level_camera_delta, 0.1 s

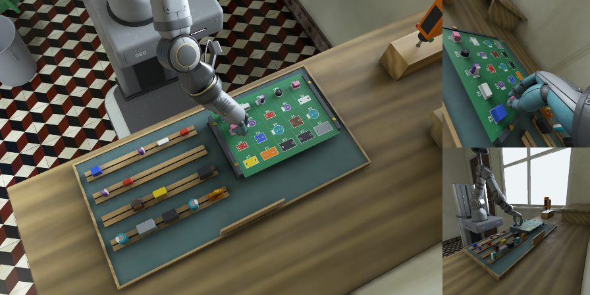R 32 738 357, 9 99 5, 75 -3 -66, 3, tips 13 31 105, 20 46 105, 6 48 105. Base. Camera 796, 0 92 38, 100 -1 0

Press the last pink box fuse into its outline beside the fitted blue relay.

R499499500500500500497t498512496i500497499m499493497 B500500500
